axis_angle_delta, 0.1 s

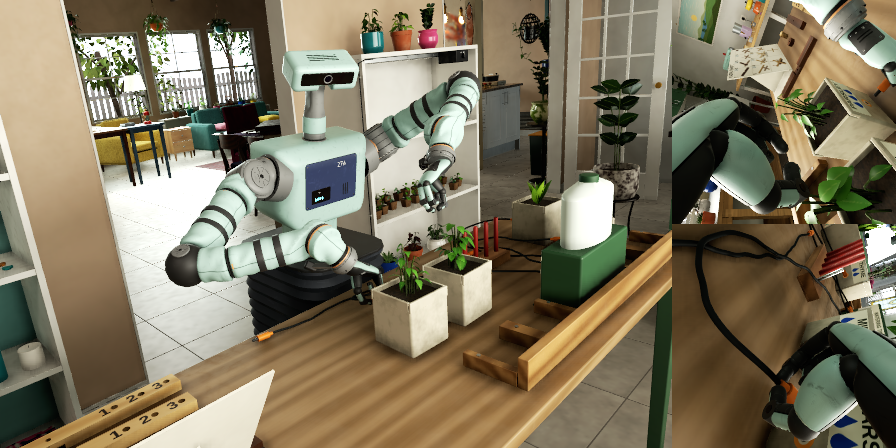R 434 -177 43, 34 -2 -94, 10 99 1, 0, tips 14 28 91, 16 43 92, 6 38 53. L 520 -49 237, 36 -8 -93, -11 99 -13, 5, tips 15 -26 91, 15 -52 92, 5 -36 63. Base. Camera 1219 -928 564, -73 62 -29, 66 74 -9

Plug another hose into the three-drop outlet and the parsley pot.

right position: 1.2 -0.8 -0.5; rotation: 0.02 0.75 -0.66 5.7; thumb: 0.1 0.6 -0.2; index: 0.1 -0.5 -0.3; middle: 0.0 0.0 0.0
left position: -1.5 -4.1 -1.9; rotation: 0.47 -0.75 -0.46 4.6; gripper: 0.2; thumb: 0.0 -0.1 0.0; index: 0.0 0.5 0.0; middle: 0.0 0.0 0.0
base: 0.0 0.0 0.0
